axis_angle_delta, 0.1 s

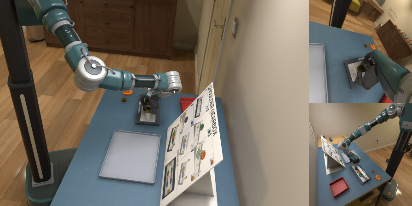R 433 -329 62, 0 0 -100, -39 92 0, 9, tips 18 30 106, 18 63 108, 6 45 63, -10 42 56, -22 42 51. Base. Camera 85 -1274 801, 30 77 -57, 94 -32 7

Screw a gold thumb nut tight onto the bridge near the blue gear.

position: 0.0 -0.1 -0.1; rotation: 0.00 0.00 -1.00 15.0; gripper: 0.0; thumb: 0.0 0.7 -0.3; index: 0.1 -0.9 -0.4; middle: 0.0 0.0 0.0; ring: 0.0 0.0 0.0; little: 0.0 0.0 0.0
base: 0.0 0.0 0.0
